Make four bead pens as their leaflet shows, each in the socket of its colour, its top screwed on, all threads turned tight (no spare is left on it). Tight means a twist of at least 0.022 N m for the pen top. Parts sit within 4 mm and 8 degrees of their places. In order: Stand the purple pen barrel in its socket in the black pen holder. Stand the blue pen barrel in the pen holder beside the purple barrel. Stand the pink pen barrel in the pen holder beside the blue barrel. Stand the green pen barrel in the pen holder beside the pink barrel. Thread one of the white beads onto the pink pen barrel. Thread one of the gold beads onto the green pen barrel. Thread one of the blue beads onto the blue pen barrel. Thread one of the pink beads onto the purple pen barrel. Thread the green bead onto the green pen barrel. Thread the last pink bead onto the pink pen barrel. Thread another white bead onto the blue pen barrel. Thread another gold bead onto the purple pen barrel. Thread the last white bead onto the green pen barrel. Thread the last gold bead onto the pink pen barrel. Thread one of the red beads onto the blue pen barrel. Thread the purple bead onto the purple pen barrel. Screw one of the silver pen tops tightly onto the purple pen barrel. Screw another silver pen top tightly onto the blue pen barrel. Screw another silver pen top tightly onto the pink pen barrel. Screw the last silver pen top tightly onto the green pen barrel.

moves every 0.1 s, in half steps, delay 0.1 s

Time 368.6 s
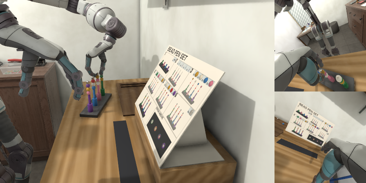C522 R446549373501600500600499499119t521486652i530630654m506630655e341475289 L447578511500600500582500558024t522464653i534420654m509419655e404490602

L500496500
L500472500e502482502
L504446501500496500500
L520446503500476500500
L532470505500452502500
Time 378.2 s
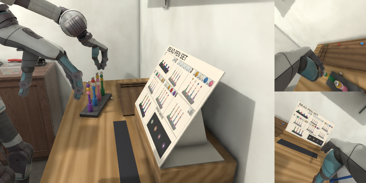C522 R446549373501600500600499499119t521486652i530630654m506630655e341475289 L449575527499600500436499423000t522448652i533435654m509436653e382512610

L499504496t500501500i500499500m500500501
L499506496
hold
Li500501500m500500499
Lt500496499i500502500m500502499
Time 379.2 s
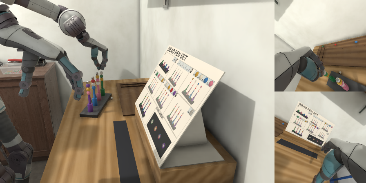C522 R446549373501600500600499499119t521486652i530630654m506630655e341475289 L448575529499600501421499438000t522449652i533434654m509436654e374506616

L496492526498560500500t500498500i500502500m500501500
L496494526498560500500t500494499i499503499m500503499
L496492526496562499500t500493498i499503498
L496492526496562499500t500497499i500502499m500502499
L496492526496560499500t500500501i500501500m501500500
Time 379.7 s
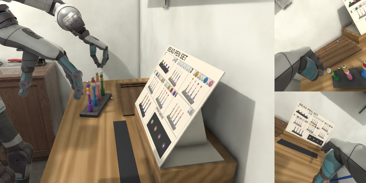C522 R446549373501600500600499499119t521486652i530630654m506630655e341475289 L447573535499600501401499488000t522448652i533435654m508437654e357490627

L496492526498560500500t500500501i500501500
L496492526498560500500t500499500
L495492528496552499500t500498499i500502499
L497492530496542499500
L498492524498526500500
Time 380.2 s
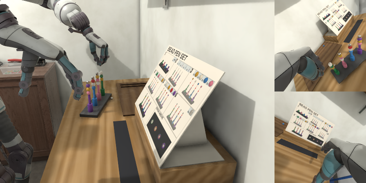C522 R446549373501600500600499499119t521486652i530630654m506630655e341475289 L446571542499600501407499538000t522449653i534435654m509436654e346480631

Lm499501500
hold
L502500500
hold
hold
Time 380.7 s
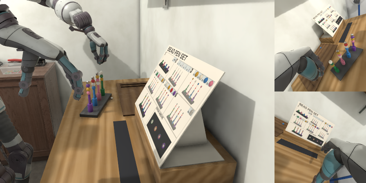C522 R446549373501600500600499499119t521486652i530630654m506630655e341475289 L446571544500600500411500545000t522449653i534435654m509436654e344479632

Li500501500
Lt499506502i501490503m500504496
Lt499524504i499472505m498514479
Lt498539503i494453502m499515457
Lt501547499i491456498m499505450
Lt502536497i490466494m501495464
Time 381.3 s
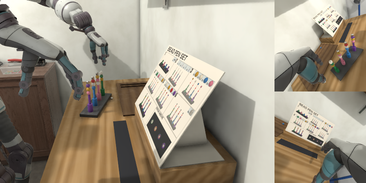C522 R446549373501600500600499499119t521486652i530630654m506630655e341475289 L446571544500600500411500545046t521487656i529389658m507452610e344479632

Lt502523497i493481495m502494484
Lt500512498i496491497m501497495
Lt499508498
L503502496500504500500t499498500i499502501
L512510486500520500500t499493501i499506502
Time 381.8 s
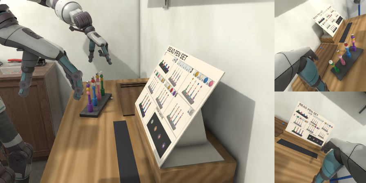C522 R446549373501600500600499499119t521486652i530630654m506630655e341475289 L446571544500600500411500546083t522512652i522372653m508446593e345479631

L523518473500536500500t500489501i500508502
L534526463500550500500t500489500i500510501e559524485
L539530458500558502500t500493500i500510500e572530479
L544530457498560502500i500510499
L542532454498562500500t500499498i500509499
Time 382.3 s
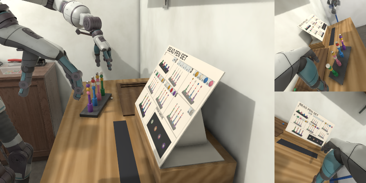C522 R446549373501600500600499499119t521486652i530630654m506630655e341475289 L454577534499600500439500579061t521498654i521388655m508446593e360486627

L540534454500562500500t500495499i500510500
L538538456500562500500t500491500i500510500
L535548457500562500500t500490500i500510500
L531558460500560500500t500489500i500510500
L519568469500552500500t500489500i501511500
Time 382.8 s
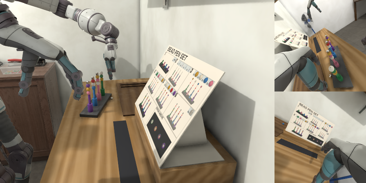C522 R446549373501600500600499499119t521486652i530630654m506630655e341475289 L464589523499600499491501600041t521486653i522404654m508446593e381500615

L509570479500540500500t500490500i501511500e550542456
L499570492502528500500t500490500i500504500e531532469
L494564499502518498500t500490500i500504500e518528477
L490558500500512500500t500501500i500501500e509526483
L492546501500508500500t501499499i501507499m500500498
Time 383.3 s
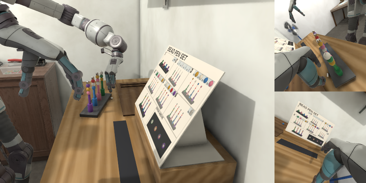C522 R446549373501600500600499499119t521486652i530630654m506630655e341475289 L464606520499600499516501599023t521472653i523413655m508446593e389510607

L496526499t500499500i500502500m501500500
Lt500496500m500500501
L500498500t500496501
Lt500499500i500501500
Lt500496499i500505499m500500498
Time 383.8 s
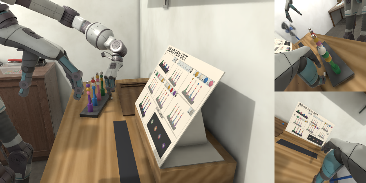C522 R446549373501600500600499499119t521486652i530630654m506630655e341475289 L463609520499600499517501598019t522470653i523415655m508446593e389511606

Lt500498500i499500500m501500500
L502508502500504500500t500495500i500502500m500500499
L502522502500508500500t500500501i500498501m500500501
L502528500500508500500
L502526500
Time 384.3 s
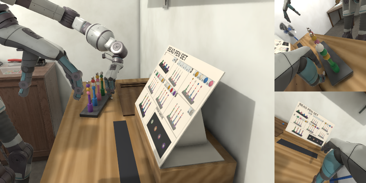C522 R446549373501600500600499499119t521486652i530630654m506630655e341475289 L463613521499600499521501598016t522467654i523416655m509446592e390513604

L502522500500502498500t500501500
L500522500
L500516500
hold
hold
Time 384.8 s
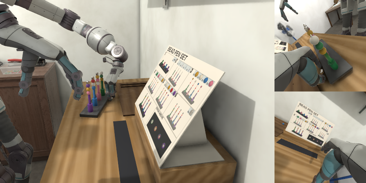C522 R446549373501600500600499499119t521486652i530630654m506630655e341475289 L464617521500600499522501597017t522468654i523416655m509446593e391516603

Lt500498500i500501500
Lt500495500i500505500
Lt500494500i501506500
L500502500502500500500t500494500i501507500
Lt500494500i501507500
Lt500495500i501507500
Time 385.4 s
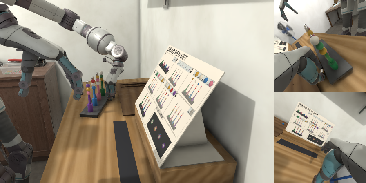C522 R446549373501600500600499499119t521486652i530630654m506630655e341475289 L464617520500600500522500597007t522461654i524422656m509446593e391515602

Lt500495499i501508499
Lt500495499i501508499
Lt499499499i500504499
Lt500495499i501506498m500500499
Lt500492498i501509497m500501496
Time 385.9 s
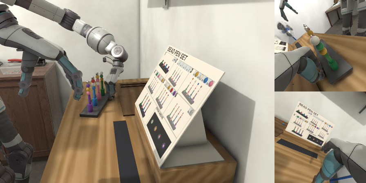C522 R446549373501600500600499499119t521486652i530630654m506630655e341475289 L464617520500600500522500597001t521458653i524427655m509446593e391516602

Lt501492498
Lt501492498m500500496
Lm500500496
Lm500500496
hold
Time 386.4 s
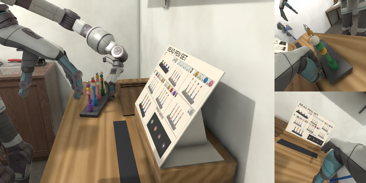C522 R446549373501600500600499499119t521486652i530630654m506630655e341475289 L464617520500600500522500597000t521457653i524428655m509446586e391515602

L502490500m500500496
L508470501
L524462512i501507498m500500496
L545472532500502500500e519486493
L561488547500504500500m500499498e529492483
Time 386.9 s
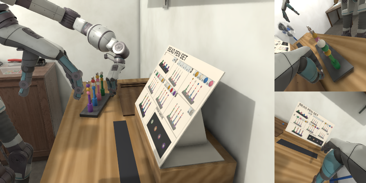C522 R446549373501600500600499499119t521486652i530630654m506630655e341475289 L469611523500600500523500597000t522457653i524428655m509446581e392513603

L570496552500504500500
L572500552500504500500i501505499m500498499
L572500552m500499499
L572500552502504500500t499503501i499497501m500501514
L570502554t499500501i500500501
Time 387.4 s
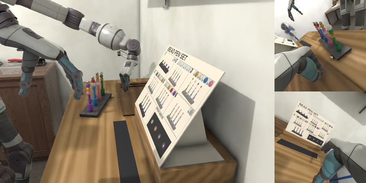C522 R446549373501600500600499499119t521486652i530630654m506630655e341475289 L487611537500600499526501597000t522452652i525433654m509446582e402514594

L572502554502504500500t499499501i500501501e551498450
L572502554t500497501i501503501e556494440
L565506547502504498500t500499500i500502500
L547506534t500495498i500505498m500500499
L520510515t501492497i501509497m500501496
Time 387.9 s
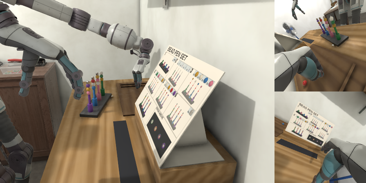C522 R446549373501600500600499499119t521486652i530630654m506630655e341475289 L504612550500600498529502596000t521451653i525434655m509446593e415515579

Lt501496499i501504499
Lt500496499m500500496
Lm500500496
hold
L498496498t500497499m500499498
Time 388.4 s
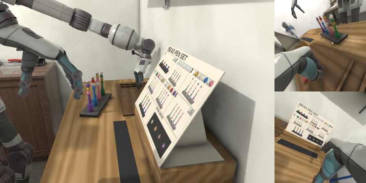C522 R446549373501600500600499499119t521486652i530630654m506630655e341475289 L505612550500600499529500596000t521451653i525435655m509446586e415515578

L491482494i500503499
L483472491
L481472491
L485478493i501503499
R500500500
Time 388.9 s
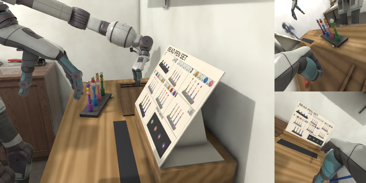C522 R446549373501600500600499499119t521486652i530630654m506630655e341475289 L501606549500600500529500596000t521451653i525435655m509445586e411513585

L498496498
L500502498
hold
Lt500498499i500501500
Lt500507502i499489503
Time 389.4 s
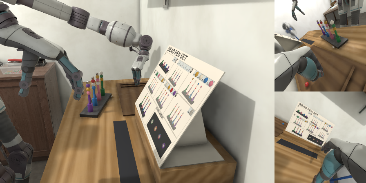C522 R446549373501600500600499499119t521486652i530630654m506630655e341475289 L501606548500600500529500596000t521451653i525434655m509445586e411512586

Lt500523504i497473504m500500503
Lt501544503i497448499m500500505
Lt501546499i498449495m500500506
Lt501533497m500500505
Lt500523495i500486496
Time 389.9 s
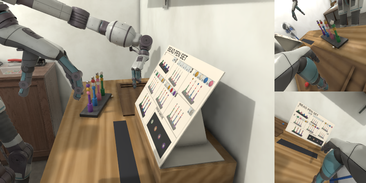C522 R446549373501600500600499499119t521486652i530630654m506630655e341475289 L501606548500600500529500596071t522502655i522374654m509446592e411512586

Lt500512497m500500501
hold
hold
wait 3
L496500497i500503501
L476500484500496502500t499497501i499511502
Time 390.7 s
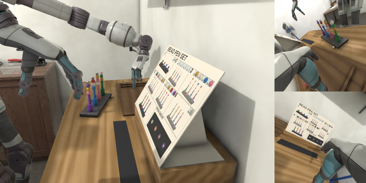C522 R446549373501600500600499499119t521486652i530630654m506630655e341475289 L501606548500600500529500596085t522514652i522370653m509446593e411512586

L453502466501490506500t499493501i499514502
L433504452503486509500t500490501i500513501e455494549
L420504444503484509500t500489501i500511500e453492551
L414506441501484508500t500490501i500511500e452496547
L416508444498486510500t500495499i500511495e455500539
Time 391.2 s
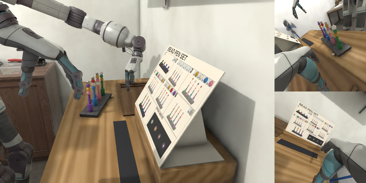C522 R446549373501600500600499499119t521486652i530630654m506630655e341475289 L486607538494600502519499598063t521501655i521390655m509446593e400511597

L423516451499490508500t500497498i501510489e463504530
L431524462499494506500t500495499i502509485e467506525
L444524471498496502500t500492500i503508486e473506518
L455522480t500492498i502509492
L475512490t501490492i502509497
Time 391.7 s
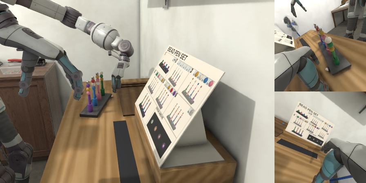C522 R446549373501600500600499499119t521486652i530630654m506630655e341475289 L468612527490599502512499599044t521492653i524408637m509446593e392512603

L490506496t502489484i501506499
Lt502489483i501505500
Lt501490488i500504500
Lt500490495
Lt500491499i500501500
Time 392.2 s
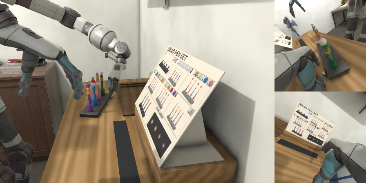C522 R446549373501600500600499499119t521486652i530630654m506630655e341475289 L466613526490599501512500599022t524474634i526418635m509446593e392513603

hold
hold
hold
Lt500503499
Lt500501499i500503499m500500498
Lt500502500i500500499m499500500
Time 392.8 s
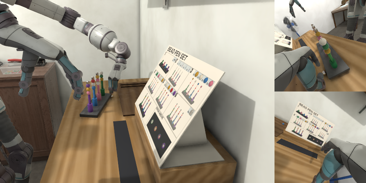C522 R446549373501600500600499499119t521486652i530630654m506630655e341475289 L465613526490599501512500599015t524468633i526419635m509446593e392513603

Lt500497500i500499500
L500502502t501499500i500501500m500500501
L496516501496498501500t501498500i500499501
L494532501491494503500i500501500m500500499
L492536501t500499500i500499500m501500500
L496528501496498499500m500500501
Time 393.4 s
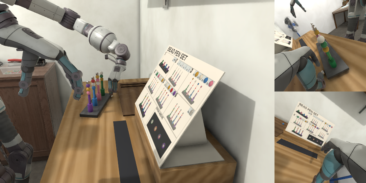C522 R446549373501600500600499499119t521486652i530630654m506630655e341475289 L464617526488599497509504599013t525466633i526419635m508446593e390516603

L500520498m500500501
L500518498
L500518498
L500516502
L498510502
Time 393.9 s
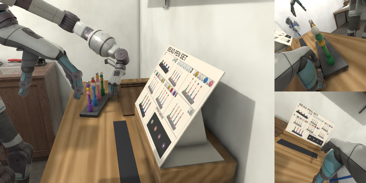C522 R446549373501600500600499499119t521486652i530630654m506630655e341475289 L464622526489599496509505599013t525465633i526418635m509446593e390519601

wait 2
L500506500
Lt500501501
hold
Lt499501502
hold
Lt499502502
Lt500500501i500502500
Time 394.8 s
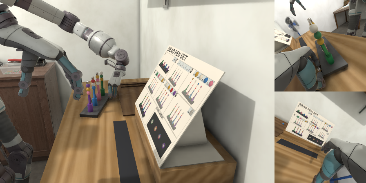C522 R446549373501600500600499499119t521486652i530630654m506630655e341475289 L464623526489599497509504599012t524465633i526418635m509446593e390519601

Lt500496501i501505500
hold
Li501505500
Li500505500
Li500505500
Lt499498500i500505500
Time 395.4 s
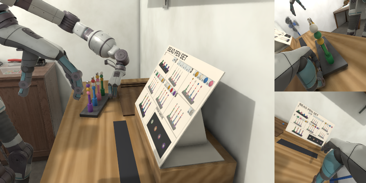C522 R446549373501600500600499499119t521486652i530630654m506630655e341475289 L464623526489599497509504599005t524461633i527426635m509446593e390519601

Lt500497500i500502500
Lt500499500i500501499m500500499
Lt500499500i500502499m500501496
hold
Lt501497500i501503499m500500496
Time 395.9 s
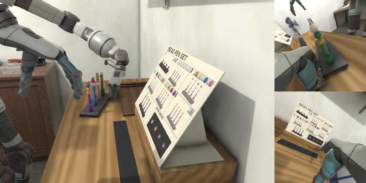C522 R446549373501600500600499499119t521486652i530630654m506630655e341475289 L464623526489599496509505599003t524460632i527428635m509446591e390519601

Lm500500496
Li500503499m500500496
Li500503499m500500496
hold
L500498498m500500497
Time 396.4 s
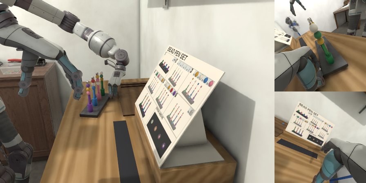C522 R446549373501600500600499499119t521486652i530630654m506630655e341475289 L464623526489599496509505599002t524460632i527429635m509446585e390519601

L500492498
L502486498t500496499m500499497
L504482501t500497499m500499499
L504482501m500499501e503486505
L502486500m500500503
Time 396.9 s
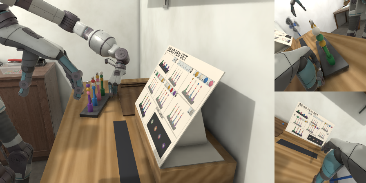C522 R446549373501600500600499499119t521486652i530630654m506630655e341475289 L465620526489599496509505599002t524460633i527429635m509445581e390517602

L502492498
L500498498m500500502
hold
hold
L520498513500502500500
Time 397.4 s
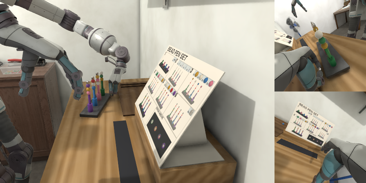C522 R446549373501600500600499499119t521486652i530630654m506630655e341475289 L465618526489599496509505599002t524460633i527429635m509445585e391516602

L542498527500504500500
L555498533500506500500
L555502533500508502500
L557500534500508502500
L557500534502506500500t501497499e543500462
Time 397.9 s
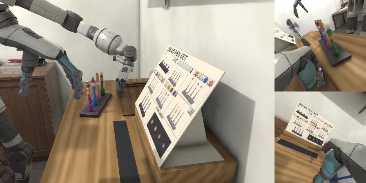C522 R446549373501600500600499499119t521486652i530630654m506630655e341475289 L478618534488599496515506599002t524460633i527429635m509445585e398519595

L557500534502506498500e543496460
L555500533502508498500m500500499e546500453
L557500534502508500500t501496499m500500498e547502447
L557502534502506500500m500500497e551502439
L557504534502506500500e554502430
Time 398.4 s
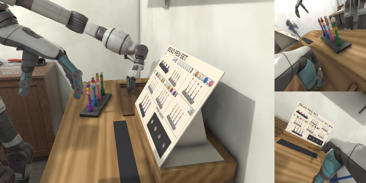C522 R446549373500600500600500499119t521486652i530630654m506630655e341475289 L493618543488599496521506598002t524460633i527429635m509445583e411519582

L559498534502508498500e560496419
L544504526e554498418
L533506520504504499500
L530506517504504499500
L520506511
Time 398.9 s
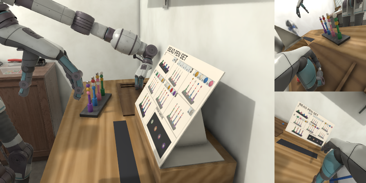C522 R446549373501600500600499499119t521486652i530630654m506630655e341475289 L505618550489599497525506597002t524459633i527429635m509445582e424519559

L508506503502502500500
Lt501497499m500500499
Lt501498499i500502499m500500501
L500500500502500500500i500502500m500500502
Lm500500503
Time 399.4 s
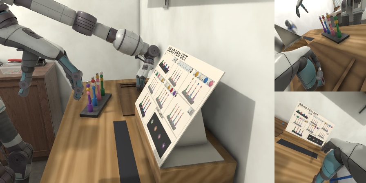C522 R446549373501600500600499499119t521486652i530630654m506630655e341475289 L505619550489599497526505596002t525460633i527429636m509445582e428519552

hold
L498502500
L488500498
L476500498
L469500501
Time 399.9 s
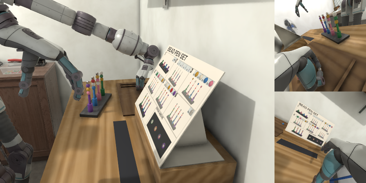C522 R446549372501600500600499499119t521486652i530630654m506630655e341475289 L503619550488599499526504596002t525460633i527429636m509445584e423519563

L466500498
L470500495m500500501
L475506494i501503498m500501500
L483510495t501497499i501504498m500500499
L488510500t500497499m500500499
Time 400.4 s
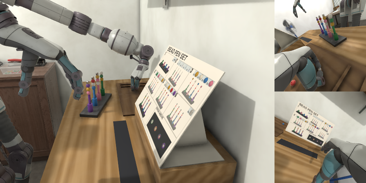C522 R446549373501600500600499499119t521486652i530630654m506630655e341475289 L496620549489599498526505596002t525460633i527429636m509446584e415520575

L494508501i500503499m500500501
hold
hold
hold
Lt500499500i500501500
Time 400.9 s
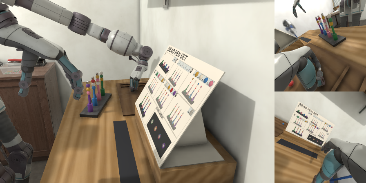C522 R446549373501600500600499499119t521486652i530630654m506630655e341475289 L496621549489599498526505597002t524460633i527429636m509446585e414520576

Lt501500500i500499500
Lt500501500
Lt500501500i500499500
Lt500502500i500499500
Lt500503500i499498500
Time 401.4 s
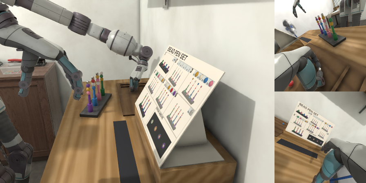C522 R446549373501600500600499499119t521486652i530630654m506630655e341475289 L495621549489599498526505597004t524461632i527428636m509446585e414520576

Lt500506501i499493500
Lt500509502i498489500m500500504
Lt500508502i498489500m500500506
Lt500507502i499496500m500500506
Li500501500
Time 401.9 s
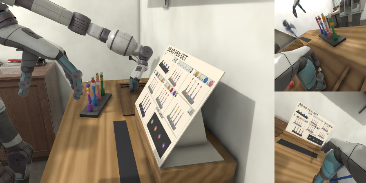C522 R446549372501600500600499499119t521486652i530630654m506630655e341475289 L495621548489599498526505597017t524468633i525416636m509446591e414520576

Lm500500502
Lt500502501i500502500
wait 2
L500500502t500501501
L500484502
L500468502500494500500
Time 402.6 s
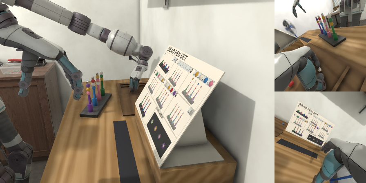C522 R446549373501600500600499499119t521486652i530630654m506630655e341475289 L495620549489599498526505597017t524469633i526419636m509446593e414520577

L500468502498472498500t500498500e464480559
L497482504498450498500t500497500e443486576
L495494505498438498500t500496500e430492582
L497496506499432496500
L499494506499430494500
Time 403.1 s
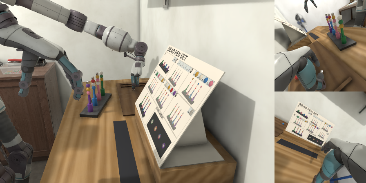C522 R446549373501600500600499499119t521486652i530630654m506630655e341475289 L495615549491599496490504599014t524466634i526419636m509446593e400516595

L499496504499432494500
L498498502499432494500e438474559
L498498502499432494500
L500498502501442494500
L498500502501454494500e485458528
